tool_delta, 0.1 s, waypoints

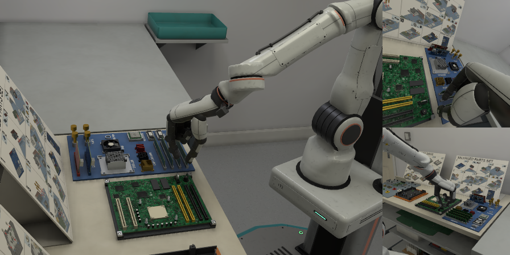R 54 721 1114, -1 100 -4, -92 1 40, 4, tips 22 48 177, 22 85 178, 8 62 105, -14 57 94, -31 55 85. Base. Camera 791, 5 49 87, 99 -11 0

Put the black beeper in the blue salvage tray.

R523478503500498508500t500500500i499501500m500499499r500500500l500500499 B499500500
